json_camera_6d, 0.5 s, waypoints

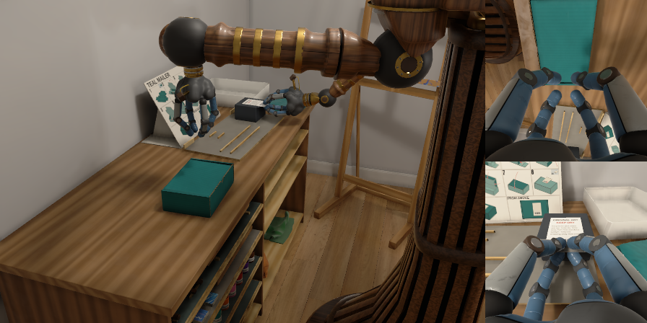R 117 -267 2203, -89 4 46, 44 37 82, 10, tips 0 -14 179, 16 0 179, 0 16 179, -17 0 179. L -145 -104 1545, 3 91 42, -88 22 -42, 30, tips 0 25 179, 24 0 179, 0 -25 179, -25 0 179. Base. Camera 803, 0 -90 -43
{"right": {"position": [0.117, -0.267, 2.203], "rotation": [0.139, -0.928, 0.347, 0.436, 0.372, 0.820], "gripper": 0.010, "thumb": [0.000, -0.014, 0.179], "index": [0.016, 0.000, 0.179], "middle": [0.000, 0.016, 0.179], "ring": [-0.017, 0.000, 0.179]}, "left": {"position": [-0.145, -0.104, 1.545], "rotation": [0.475, 0.361, -0.802, -0.879, 0.222, -0.421], "gripper": 0.030, "thumb": [0.000, 0.025, 0.179], "index": [0.024, 0.000, 0.179], "middle": [0.000, -0.025, 0.179], "ring": [-0.025, 0.000, 0.179]}, "base": [0.000, 0.000, 0.000]}

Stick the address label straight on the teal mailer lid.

{"right": {"position": [0.117, -0.267, 2.203], "rotation": [0.139, -0.928, 0.347, 0.436, 0.372, 0.819], "gripper": 0.000, "thumb": [0.000, -0.002, 0.175], "index": [0.001, 0.000, 0.173], "middle": [0.000, 0.002, 0.173], "ring": [-0.004, 0.000, 0.173]}, "left": {"position": [-0.145, -0.104, 1.545], "rotation": [0.475, 0.361, -0.802, -0.879, 0.222, -0.421], "gripper": 0.031, "thumb": [0.000, 0.025, 0.178], "index": [0.025, 0.000, 0.179], "middle": [0.000, -0.025, 0.179], "ring": [-0.025, 0.000, 0.179]}, "base": [0.000, 0.000, 0.000]}
